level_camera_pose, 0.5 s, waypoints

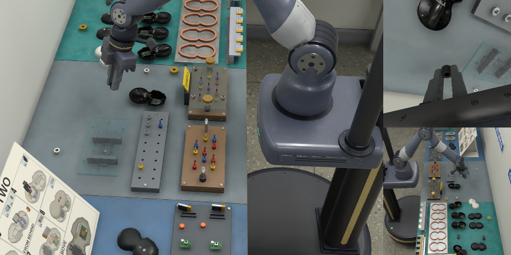R -216 1002 1078, -25 95 -17, 57 0 -82, 16. Base. Camera 1902, 0 74 67, 100 0 0
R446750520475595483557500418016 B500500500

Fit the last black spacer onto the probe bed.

R488751501489596473593500463000
